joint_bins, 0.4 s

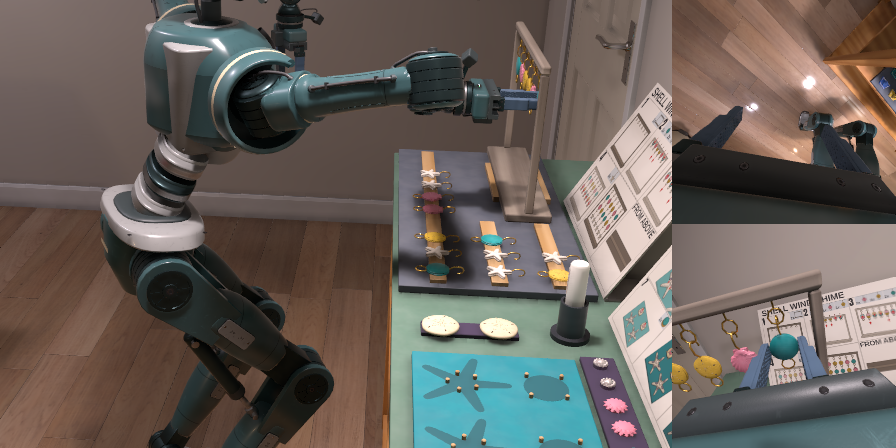R joints 115 50 -125 122 8 -93 -69, 564 -299 246, 89 -45 -1, -45 -89 -1, 38. L joints -4 108 5 111 106 -84 22, 362 431 130, 0 0 -100, 0 -100 0, 110. Torso joints 276. Base. Camera -469 -1621 722, 39 82 -41, 91 -42 2

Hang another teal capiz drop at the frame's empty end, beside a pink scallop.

125 127 127 127 126 127 130 73 128 128 128 128 128 128 128 255 128 128 128 128
